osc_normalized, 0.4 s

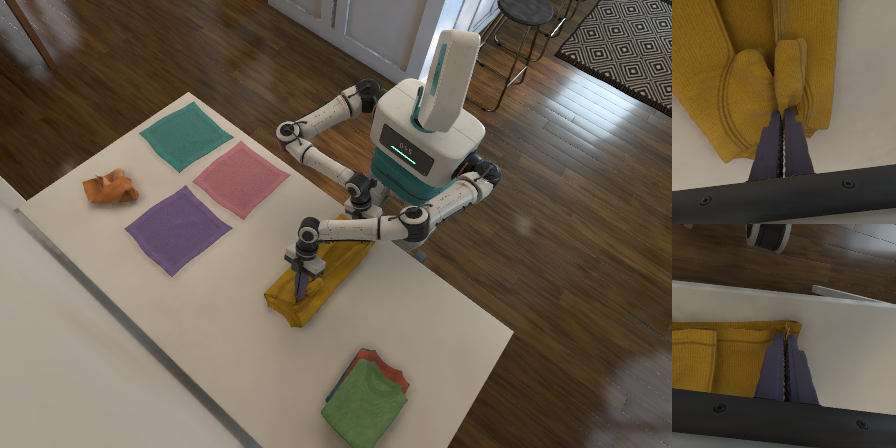R 332 61 822, 0 37 -93, -6 93 37, 3. L 659 35 836, 40 25 -88, -7 97 24, 4. Base. Camera 970 332 2128, -40 -26 -88, -67 73 9

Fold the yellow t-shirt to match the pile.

[-0.006, -0.004, 0.012, -0.160, -0.026, 0.000, 0.53, 0.004, -0.007, 0.029, -0.089, -0.004, 0.000, 0.54, 0.000, 0.000, 0.000]
